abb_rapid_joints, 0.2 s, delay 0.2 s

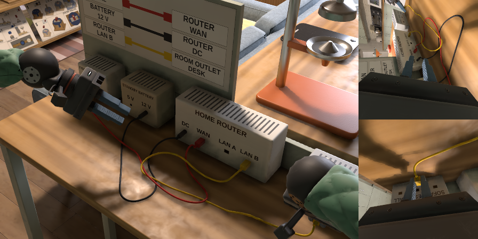R joints 119 55 -125 126 66 -62 78, 723 -248 48, 50 0 -87, 0 100 0, 14. L joints 83 76 -80 132 98 -33 81, 644 213 139, 42 -75 -50, -25 44 -86, 24. Torso joints 508. Base. Camera 89 -380 721, 64 49 -60, 62 -79 1
T_ROB_R: MoveAbsJ [118.8,54.7,-124.7,125.9,66.0,-62.0,77.9], vmax, fine, tool0;
T_ROB_R: g_MoveTo 13.8;
T_ROB_L: MoveAbsJ [82.6,76.1,-80.4,131.7,98.0,-33.4,80.8], vmax, fine, tool0;
T_ROB_L: g_MoveTo 23.8;
Set_torso [507.9];
Set_base [0.0,0.0,0.0];

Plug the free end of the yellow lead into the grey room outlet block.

T_ROB_R: MoveAbsJ [118.6,54.8,-124.7,125.2,66.1,-61.7,77.1], vmax, fine, tool0;
T_ROB_R: g_MoveTo 0.2;
T_ROB_L: MoveAbsJ [82.7,76.0,-80.5,131.7,98.0,-33.4,80.8], vmax, fine, tool0;
Set_base [0.2,0.0,0.0];
